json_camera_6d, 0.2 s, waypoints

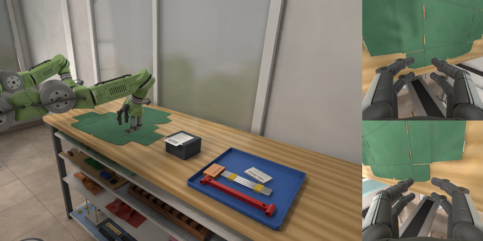R -247 21 1045, -39 71 58, 67 66 -35, 35, tips 18 -26 147, 18 25 147, -18 25 147, -18 -25 147. L -594 -89 1302, 34 94 5, 70 -22 -68, 34, tips 18 25 147, 18 -25 146, -18 -25 147, -18 25 147. Base. Camera 508, 3 -93 -36
{"right": {"position": [-0.247, 0.021, 1.045], "rotation": [0.628, -0.256, 0.735, 0.672, 0.655, -0.345], "gripper": 0.035, "thumb": [0.018, -0.026, 0.147], "index": [0.018, 0.025, 0.147], "middle": [-0.018, 0.025, 0.147], "ring": [-0.018, -0.025, 0.147]}, "left": {"position": [-0.594, -0.089, 1.302], "rotation": [0.623, -0.265, 0.735, 0.703, -0.221, -0.676], "gripper": 0.034, "thumb": [0.018, 0.025, 0.147], "index": [0.018, -0.025, 0.146], "middle": [-0.018, -0.025, 0.147], "ring": [-0.018, 0.025, 0.147]}, "base": [0.000, 0.000, 0.000]}

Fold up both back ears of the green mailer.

{"right": {"position": [-0.247, 0.021, 1.045], "rotation": [0.628, -0.257, 0.735, 0.672, 0.655, -0.345], "gripper": 0.035, "thumb": [0.018, -0.026, 0.147], "index": [0.018, 0.026, 0.147], "middle": [-0.018, 0.026, 0.147], "ring": [-0.018, -0.026, 0.147]}, "left": {"position": [-0.594, -0.089, 1.302], "rotation": [0.624, -0.266, 0.735, 0.703, -0.221, -0.676], "gripper": 0.035, "thumb": [0.018, 0.025, 0.147], "index": [0.018, -0.026, 0.147], "middle": [-0.018, -0.026, 0.147], "ring": [-0.018, 0.026, 0.147]}, "base": [0.045, -0.002, 0.012]}
